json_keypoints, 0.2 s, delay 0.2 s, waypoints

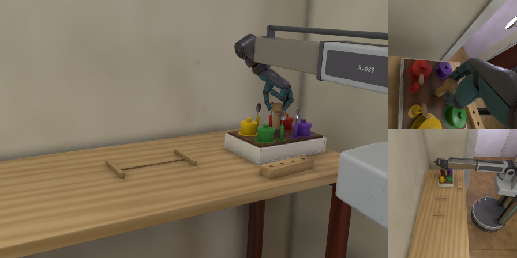R 768 -14 156, 1 0 -100, -51 -86 0, 33, tips 14 22 122, 25 70 124, 6 70 124, -8 28 65, -17 31 57. Base. Camera -520 707 464, 92 -30 -26, -31 -95 2
{"arm": {"points": [767.3, -14.1, 276.2, 781.9, 8.6, 156.3, 754.6, -37.1, 156.2], "thumb": [13.5, 21.9, 122.1], "index": [24.8, 70.2, 123.7], "middle": [6.1, 70.1, 123.7], "ring": [-7.6, 28.3, 64.7], "little": [-16.7, 30.7, 56.5]}, "base": [0.0, 0.0, 0.000]}

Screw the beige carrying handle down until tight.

{"arm": {"points": [768.0, -14.5, 276.2, 765.1, 15.8, 156.4, 772.3, -43.6, 156.1], "thumb": [13.7, 16.9, 121.0], "index": [24.8, 75.8, 122.6], "middle": [6.1, 75.8, 122.9], "ring": [-7.5, 28.2, 65.5], "little": [-16.6, 31.0, 58.0]}, "base": [0.8, -0.3, 0.000]}
